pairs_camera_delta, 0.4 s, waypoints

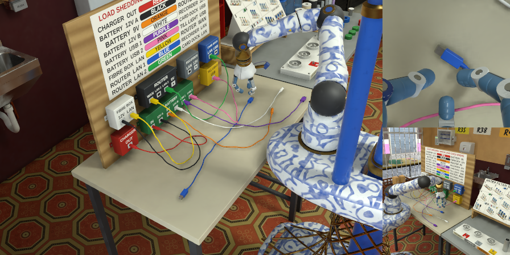R 239 -164 1710, 18 66 73, -47 71 -52, 28, tips 0 -22 147, 19 10 146, -19 11 147. Base. Camera 975, -8 -80 -60

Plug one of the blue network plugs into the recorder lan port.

position x=+3 y=+6 z=+2 grip=-12 thumb thumb_x=+0 thumb_y=+8 thumb_z=-2 index index_x=-8 index_y=-5 index_z=-3 middle middle_x=+10 middle_y=-6 middle_z=-4
